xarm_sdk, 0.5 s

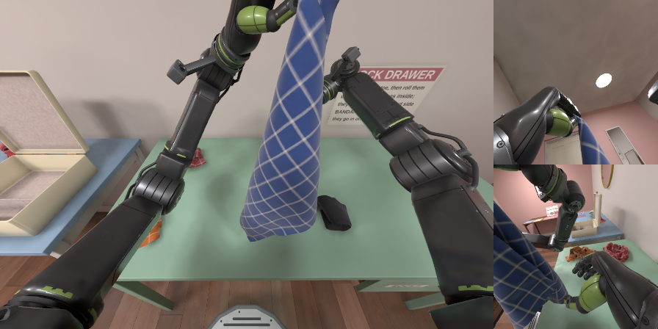R 483 -110 502, -70 25 -67, 29 96 6, 46, tips 15 16 125, 21 77 125, 4 77 125, -12 78 122, -28 80 109. L 359 -72 756, -65 -76 2, 0 -2 -100, 0, tips 10 -49 120, 17 -55 125, 4 -56 126, -12 -49 122, -27 -51 109. Base. Head 0 42. Camera 108 -1 734, 74 0 -67, 0 -100 0
right.set_servo_cartesian([483.3, -109.9, 501.6, 174.9, -47.9, 167.1])
right.set_gripper_position(408)
right.move_thumb(14.8, 16.2, 124.5)
right.move_index(20.9, 77.2, 125.3)
right.move_middle(4.3, 77.4, 125.2)
right.move_ring(-12.4, 78.0, 121.9)
right.move_little(-28.0, 80.0, 109.2)
left.set_servo_cartesian([359.3, -71.5, 755.8, -89.0, 0.5, 139.4])
left.set_gripper_position(0)
left.move_thumb(10.4, -49.1, 120.3)
left.move_index(17.1, -54.8, 125.0)
left.move_middle(4.5, -56.1, 126.3)
left.move_ring(-12.3, -49.2, 121.7)
left.move_little(-27.2, -51.3, 109.5)
base.move(0.0, 0.0, 0.0)
head.move(0.0, 42.0)

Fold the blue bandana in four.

right.set_servo_cartesian([478.3, -105.1, 504.3, 180.0, -50.1, 163.7])
right.set_gripper_position(409)
right.move_thumb(15.0, 16.7, 124.6)
right.move_index(20.9, 76.8, 125.3)
right.move_middle(4.3, 77.5, 125.2)
right.move_ring(-12.4, 78.2, 121.9)
right.move_little(-27.9, 80.2, 109.2)
left.set_servo_cartesian([356.4, -75.4, 753.0, -88.5, 0.3, 138.7])
left.move_thumb(18.5, -71.1, 108.3)
left.move_index(19.4, -36.9, 117.2)
left.move_middle(4.9, -45.9, 120.9)
left.move_little(-27.1, -51.3, 109.5)
base.move(0.0, -0.1, 0.0)
head.move(0.2, 42.0)
